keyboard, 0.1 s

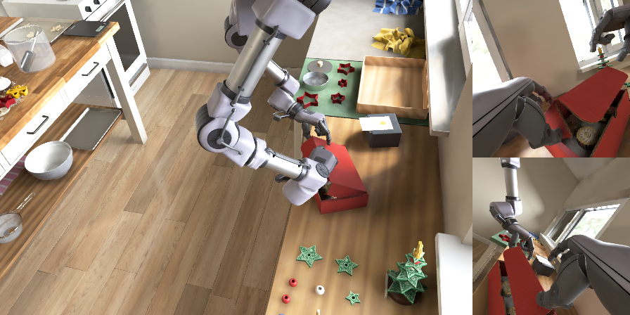R 176 946 894, 29 82 50, 43 -58 69, 40, tips 15 9 124, 24 84 125, 5 44 74, -11 40 66, -27 38 60. L 206 1030 1081, 31 80 -51, -80 51 30, 27, tips 13 -19 124, 23 -78 125, 5 -43 71, -11 -40 63, -27 -37 56. Base. Camera 1138, -7 70 71, 99 10 0

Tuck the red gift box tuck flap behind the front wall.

R> a8 f1 w21 q4 l3
